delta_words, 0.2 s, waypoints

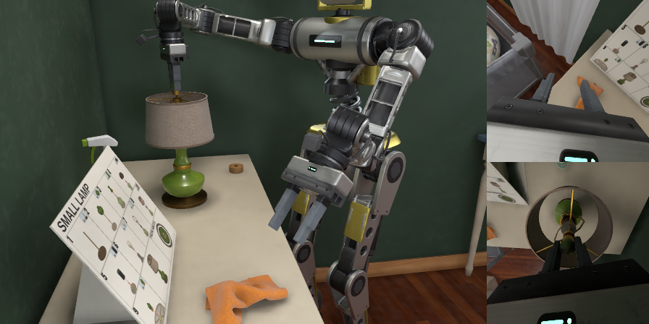R -205 197 1213, 0 100 0, -42 0 91, 26. L 68 345 610, -53 73 -42, -62 0 78, 50. Base. Camera 570, -1 34 94, 100 2 0

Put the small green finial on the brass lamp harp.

R left 1 down 8 away 1 tipaway 0 close 10 L right 0 B500500500
